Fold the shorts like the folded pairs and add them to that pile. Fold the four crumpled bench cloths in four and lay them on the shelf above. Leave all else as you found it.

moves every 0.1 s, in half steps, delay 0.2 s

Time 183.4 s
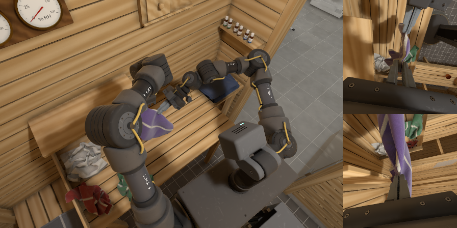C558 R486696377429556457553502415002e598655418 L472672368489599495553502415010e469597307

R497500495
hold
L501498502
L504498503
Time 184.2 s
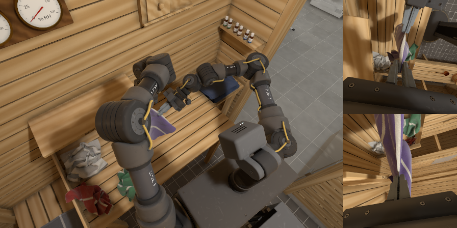C558 R486698377428553455553500415002e599658419 L473673369488599493553500415010e472597309

hold
hold
hold
hold
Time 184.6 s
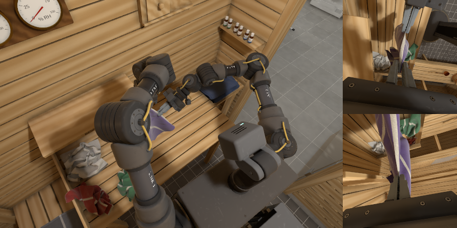C558 R486698377428553455553500415002e599658419 L473673368488599493553501415010e472597309

hold
hold
hold
hold
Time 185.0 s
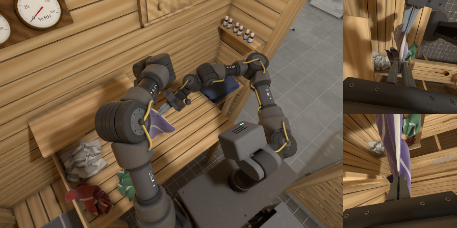C558 R486698377428553455553500415002e599658419 L473673369488599493553500415010e472597309

hold
hold
hold
hold
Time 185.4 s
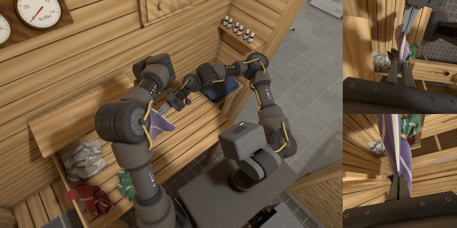C558 R486698377428553455553500415002e599658419 L473673369488599493553500415010e472597309

hold
hold
R504498503500500500520
R506494504500500500539
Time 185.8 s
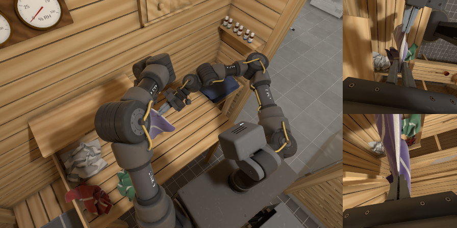C558 R486698377428553455553500415002e599658419 L473673369488599493553500415010e472597309

R513494507
R519496511498500501527
R535508521497500504500
R548524529497500504504
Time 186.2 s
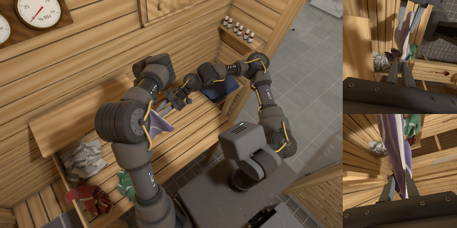C558 R487697378428553455553500415033e600658419 L473672368488599493553500415010e472597308

R552542532497500504500
R546556529497500504500
R536566522497500504500e540542500
R527572518497500504504e531540500
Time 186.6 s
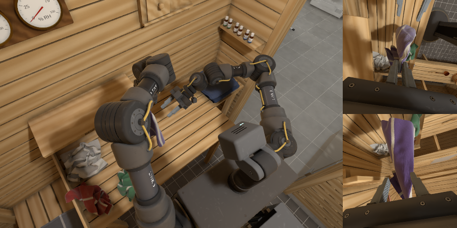C558 R496701383427551454553500415050e610663420 L473672368488599493553500415010e472597308

R521572514
R520574512499500503500
R519578511499500503500
R516574510
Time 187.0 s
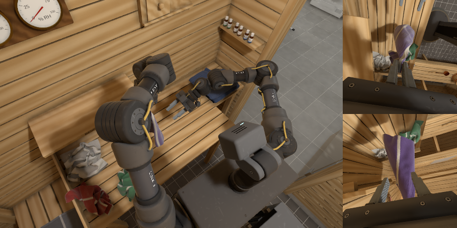C558 R502715387426548453553500415054e617671420 L473672369488599493553501415010e472597309

R509550504
R503520501500500500503
hold
R499498498
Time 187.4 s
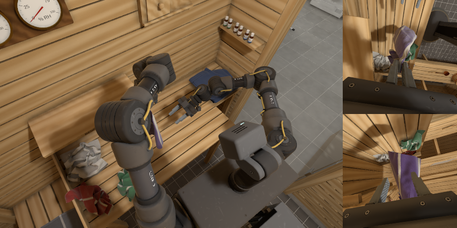C558 R505729388425547453553500415054e619680419 L473672369488599493553500415010e472597309

hold
hold
hold
R500500500
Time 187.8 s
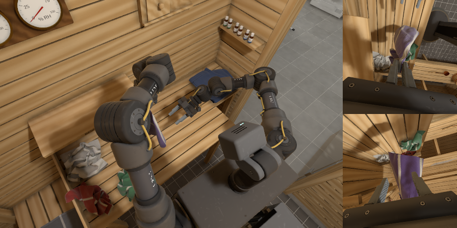C558 R505729388425547453553500415057e619680419 L473672368488599493553500415010e472597309

hold
hold
hold
hold
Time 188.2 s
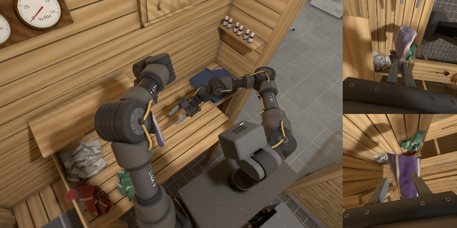C558 R505729388425547453553500415057e619680419 L473672369488599493553500415010e472597309

hold
hold
hold
hold
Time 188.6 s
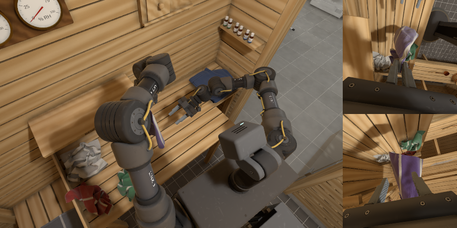C558 R505729388425547453553500415057e619680419 L473672369488599493553500415010e472597309

hold
hold
hold
hold
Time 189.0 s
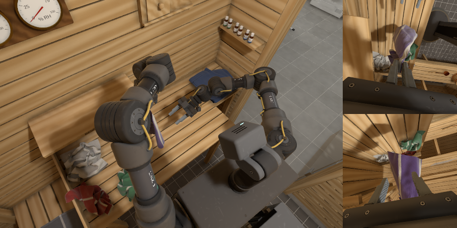C558 R505729388425547453553500415057e619680419 L473672368488599493553500415010e472597309

hold
hold
hold
hold
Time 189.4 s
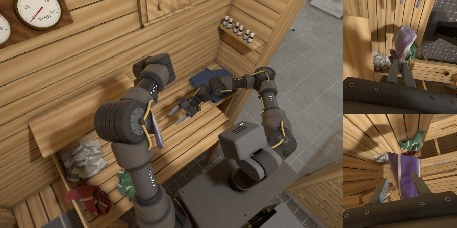C558 R505729388425547453553500415057e619680419 L473672369488599493553500415010e472597309

hold
hold
hold
hold
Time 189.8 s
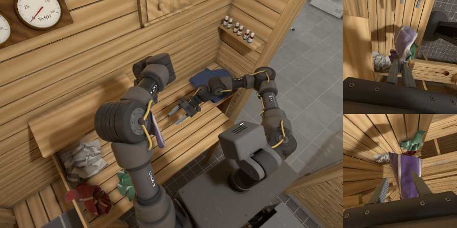C558 R505729388425547453553500415057e619680419 L473672369488599493553500415010e472597309

hold
hold
hold
hold
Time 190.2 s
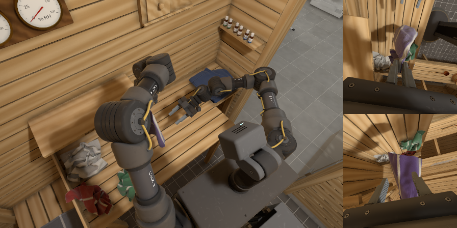C558 R505729388425547453553500415057e619680419 L473672369488599493553500415010e472597309

hold
hold
hold
hold
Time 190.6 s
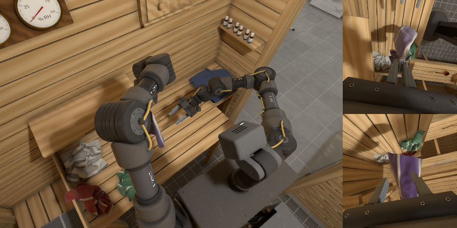C558 R505729388425547453553500415057e619680419 L473672369488599493553500415010e472597309

hold
R499506494497502504500 L500500500500488500500
R496510488496504509500 L500500500500478500500
R496514484494506510500 L500500500500472500500
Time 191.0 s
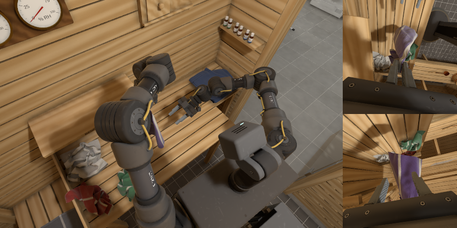C558 R505729388425547453553500415057e619680419 L473672369488599493553500415010e472597309

R496512484494506510500 L500500500500470500500e507502505
R498514483494506510500 L499500498500470500500
R498514483495506512500 L499500498500470500500
R498514483496506511500 L499500498500472500500
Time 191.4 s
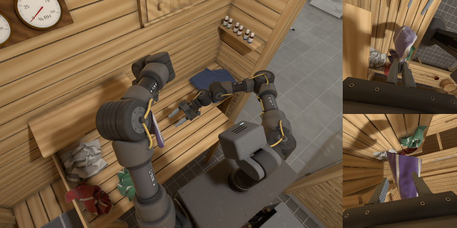C558 R504732385421540454550500413057e621685418 L473673369490599491569500427010e472598310

R496512484496506511500 L500500500500472500500e504502504
R496512482494506510500 L500500500500472500500
R496514484494506510500 L500498500500470500500e508496498
R498514483494506510500 L500500500500470500500
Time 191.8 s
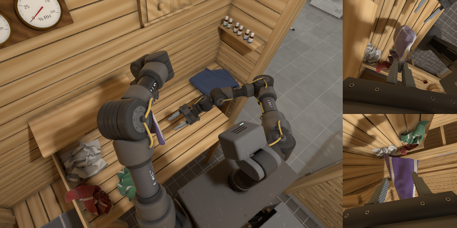C558 R503734382416533457546501411057e622692417 L473673369492599489581500442011e472599311

R496514484495506512500 L500500500500472500500
R496514484495506512500 L499500498500472500500
R496512484496506509500 L500500500500474500500
R497508490496504506500 L500500500500482500500e502500499
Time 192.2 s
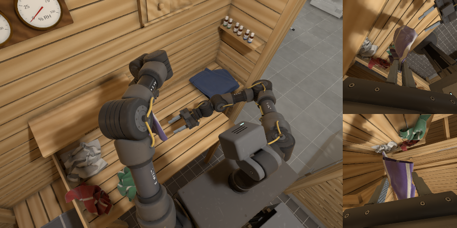C558 R503737379412525459542500409057e624698415 L473673369494599487591500459011e473599311

R500502496
hold
hold
hold
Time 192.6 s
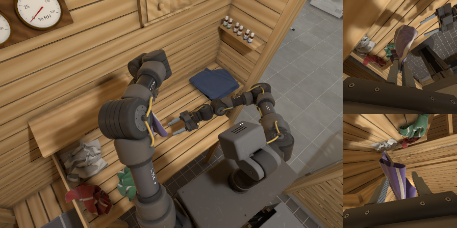C558 R502738377411521460540500409057e624703413 L473673369496599487595500469011e473599311

hold
hold
R498502496 L499498498
hold
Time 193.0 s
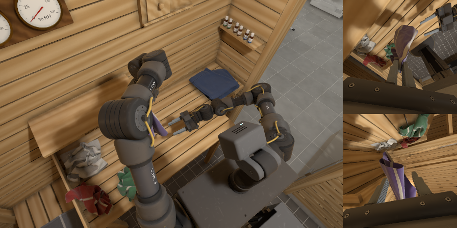C558 R502738377411521460540500409057e624703413 L473673369496599487595500469011e473599311

hold
L499500498
hold
hold
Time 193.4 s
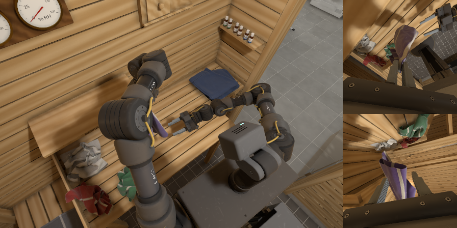C558 R502739377411521460540500409057e624703413 L473672368496599487595500469011e473599311

hold
hold
hold
hold
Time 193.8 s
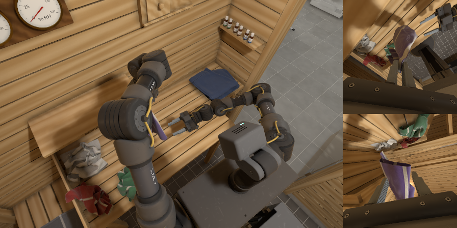C558 R502739377411521460540500409057e624703413 L473672368496599487595500469011e473599311

hold
hold
hold
R505494502e502488504 L497498499497484499500
R509488504 L495498498496470500500
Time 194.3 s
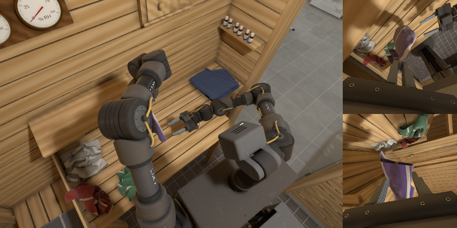C558 R502739377411521460540500409057e624703413 L473672368496599487595500469011e473599311

R512484505 L494498496495462498500e508502507
R512486505 L494498496495462498500
R512484505 L494496496496460500500
R512484505 L492498497494460501500e505504506
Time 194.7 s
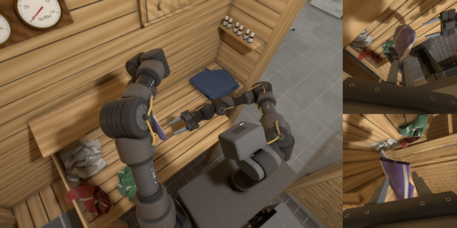C558 R504737378411521460540500409057e625701414 L472672368499599484599499485011e473600313

R511484504 L491498496493460499500
R509484504 L492498497493462499500
R508484503 L494498496496462500500e496504502
R506484504 L494498496496462500500
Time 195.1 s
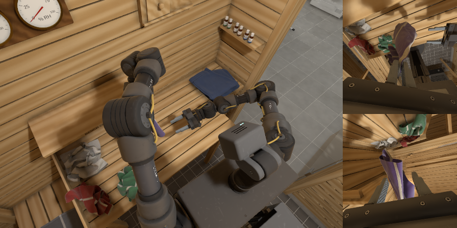C558 R506734379411521461540500409057e628699414 L470672367504598480599499512011e474600314

R505484502 L493498495495460498500
R503482501 L493498495495460498500e488502499
R502482499 L493498495493460499500e487500497
R500482500 L491496496495462498500e481500494
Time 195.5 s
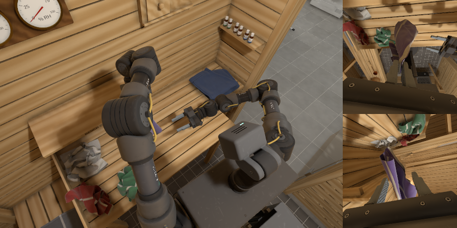C558 R507731379411521461540500409057e630697414 L469671367510597479593499538010e473602315

R500482500499500503500 L493498495496462497500e471504492
R500484500499502503500 L494498496497462495500e466504486
R498482501499502503500 L494498496497460495500
R498480501499502503500 L492498497497460495500
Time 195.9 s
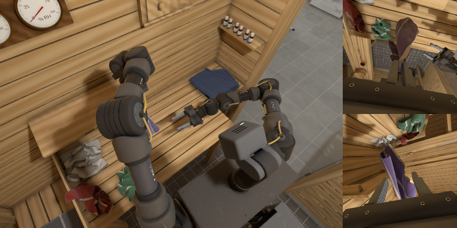C558 R508727380410520460540500409057e631695414 L468671366517596479579500561010e469602314

R497480499497502504500 L491498496497460495500e453506481
R497482499 L491498496496462496500e456504475
R497482499499502503500 L493496495497462495500e455502473
R497480499499504503500 L494496496497462495500e451508473
